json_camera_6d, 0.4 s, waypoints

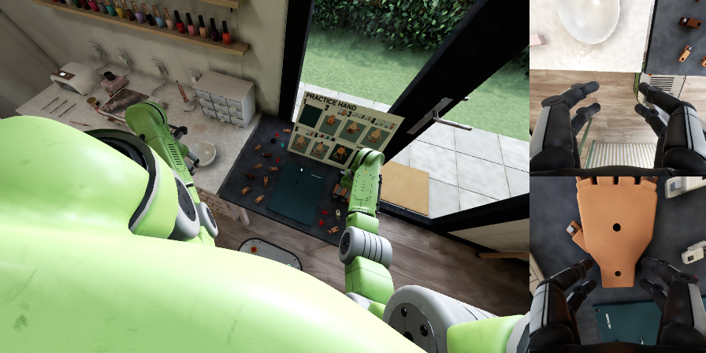R 357 62 832, -1 45 89, -45 79 -40, 68, tips 18 -42 147, 18 41 147, -18 42 147, -18 -42 147. L -309 -41 690, 0 45 89, 93 34 -17, 54, tips 18 36 146, 18 -34 146, -18 -34 146, -18 35 146. Base. Camera 799, 0 -44 -90
{"right": {"position": [0.357, 0.062, 0.832], "rotation": [0.891, 0.407, -0.200, -0.453, 0.795, -0.404], "gripper": 0.068, "thumb": [0.018, -0.042, 0.147], "index": [0.018, 0.041, 0.147], "middle": [-0.018, 0.042, 0.147], "ring": [-0.018, -0.042, 0.147]}, "left": {"position": [-0.309, -0.041, 0.690], "rotation": [0.378, -0.829, 0.413, 0.926, 0.338, -0.169], "gripper": 0.054, "thumb": [0.018, 0.036, 0.146], "index": [0.018, -0.034, 0.146], "middle": [-0.018, -0.034, 0.146], "ring": [-0.018, 0.035, 0.146]}, "base": [0.000, 0.000, 0.000]}

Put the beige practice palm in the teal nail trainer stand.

{"right": {"position": [0.358, 0.067, 0.841], "rotation": [0.891, 0.406, -0.204, -0.454, 0.799, -0.394], "gripper": 0.039, "thumb": [0.018, -0.024, 0.144], "index": [0.018, 0.017, 0.142], "middle": [-0.018, 0.018, 0.143], "ring": [-0.018, -0.018, 0.143]}, "left": {"position": [-0.309, -0.040, 0.690], "rotation": [0.378, -0.829, 0.412, 0.926, 0.338, -0.170], "gripper": 0.053, "thumb": [0.018, 0.035, 0.147], "index": [0.018, -0.035, 0.146], "middle": [-0.018, -0.035, 0.146], "ring": [-0.018, 0.035, 0.147]}, "base": [0.000, 0.000, 0.000]}
